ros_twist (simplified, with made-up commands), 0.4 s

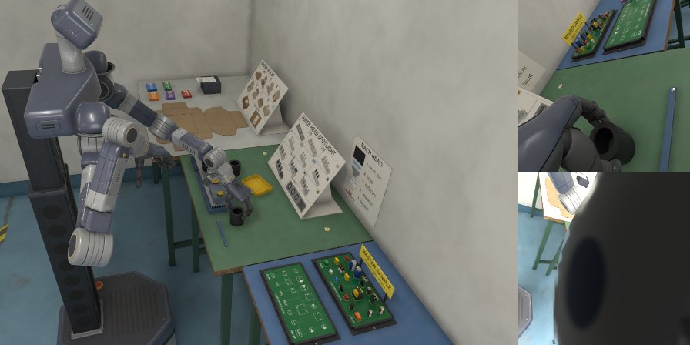R 210 -232 367, 1 0 -100, 68 73 1, 96, tips 15 -12 123, 21 106 124, 4 106 125, -13 107 122, -28 104 102. L 527 -117 50, 0 0 -100, -71 71 0, 51, tips 15 -13 125, 24 -78 125, 6 -79 125, -10 -43 56, -22 -42 51. Base. Camera 161 -1283 1106, 29 77 -57, 95 -31 7

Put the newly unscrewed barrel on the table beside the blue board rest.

right_twist: {linear: {x: 0.001, y: 0.000, z: 0.000}, angular: {x: 0.00, y: 0.00, z: 0.00}}
right_gripper: {position: 0.096}
right_thumb: {thumb_x: 0.000, thumb_y: 0.000, thumb_z: 0.000}
right_index: {index_x: 0.000, index_y: 0.000, index_z: 0.000}
right_middle: {middle_x: 0.000, middle_y: 0.000, middle_z: 0.000}
right_ring: {ring_x: 0.000, ring_y: 0.000, ring_z: 0.000}
right_little: {little_x: 0.000, little_y: 0.000, little_z: 0.000}
left_twist: {linear: {x: 0.001, y: 0.000, z: -0.001}, angular: {x: 0.00, y: 0.00, z: 0.00}}
left_gripper: {position: 0.063}
left_thumb: {thumb_x: 0.001, thumb_y: 0.019, thumb_z: 0.000}
left_index: {index_x: 0.000, index_y: -0.019, index_z: 0.000}
left_middle: {middle_x: 0.000, middle_y: -0.020, middle_z: 0.000}
left_ring: {ring_x: 0.000, ring_y: 0.001, ring_z: 0.005}
left_little: {little_x: -0.001, little_y: 0.002, little_z: 0.004}
cmd_vel: {linear: {x: 0.000, y: 0.000}, angular: {z: 0.000}}
